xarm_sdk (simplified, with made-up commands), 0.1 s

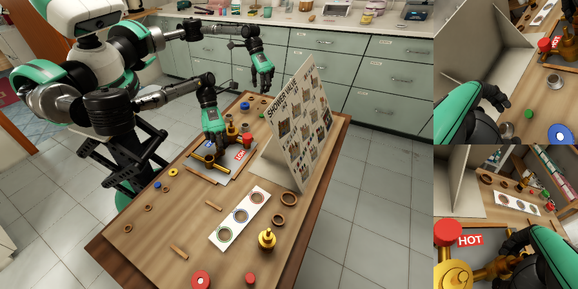R 518 -29 76, 0 0 -100, 56 -83 0, 35, tips 14 21 124, 24 70 126, 6 71 126, -10 42 56, -22 42 51. L 596 272 144, 0 0 -100, -70 71 0, 47, tips 15 -15 124, 23 -77 125, 6 -78 125, -10 -40 66, -21 -39 59. Base. Camera 738 -545 604, -30 66 -69, 94 34 -8
right.set_servo_cartesian([517.8, -28.8, 76.4, -179.9, -0.1, 34.4])
right.set_gripper_position(311)
right.move_thumb(14.2, 20.6, 124.4)
right.move_index(24.0, 70.4, 126.1)
right.move_middle(5.6, 71.0, 125.8)
right.move_ring(-10.2, 41.8, 56.3)
right.move_little(-22.0, 41.7, 51.2)
left.set_servo_cartesian([596.2, 272.3, 144.0, -179.9, 0.1, -135.5])
left.set_gripper_position(418)
left.move_thumb(15.2, -15.4, 124.5)
left.move_index(23.1, -77.2, 125.1)
left.move_middle(6.3, -78.0, 125.4)
left.move_ring(-9.7, -40.3, 65.9)
left.move_little(-21.4, -39.2, 59.3)
base.move(0.0, 0.0, 0.0)

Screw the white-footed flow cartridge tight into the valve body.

right.set_servo_cartesian([517.5, -28.7, 76.0, -179.6, -0.5, 60.4])
right.set_gripper_position(376)
right.move_thumb(14.2, 16.7, 124.4)
right.move_index(24.0, 75.9, 126.1)
right.move_middle(5.6, 75.5, 125.8)
right.move_ring(-10.3, 41.8, 57.7)
right.move_little(-21.3, 40.8, 52.3)
left.set_servo_cartesian([596.0, 271.9, 144.2, -179.9, 0.2, -135.5])
left.move_thumb(15.7, -15.5, 124.5)
left.move_index(23.1, -77.3, 125.1)
left.move_middle(6.3, -78.1, 125.4)
left.move_ring(-9.8, -40.2, 65.6)
left.move_little(-21.0, -39.1, 58.9)
base.move(0.0, -0.1, 0.0)
